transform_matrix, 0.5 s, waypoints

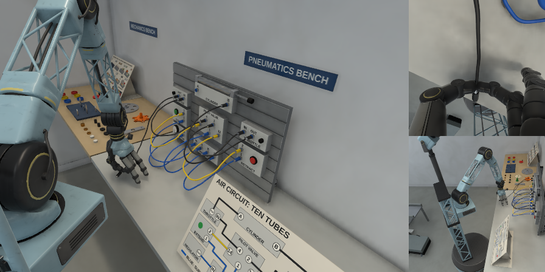R 597 146 33, 0 -4 -100, -5 -100 4, 0, tips 0 -12 158, 30 102 173, 0 8 160, -30 99 175. Base. Camera -202 -471 769, 84 25 -49, 31 -95 5
matrix: 0.999 -0.053 -0.003 0.597 -0.053 -0.998 -0.044 0.146 0.000 0.044 -0.999 0.033; gripper: 0.000; thumb: 0.000 -0.012 0.158; index: 0.030 0.102 0.173; middle: 0.000 0.008 0.160; ring: -0.030 0.099 0.175
base: 0.000 0.000 0.000

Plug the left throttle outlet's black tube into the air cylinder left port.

matrix: 0.947 0.318 -0.033 0.568 0.317 -0.947 -0.049 0.130 -0.047 0.036 -0.998 0.132; thumb: 0.000 -0.002 0.152; index: 0.030 0.096 0.176; middle: 0.000 -0.008 0.150; ring: -0.030 0.095 0.177
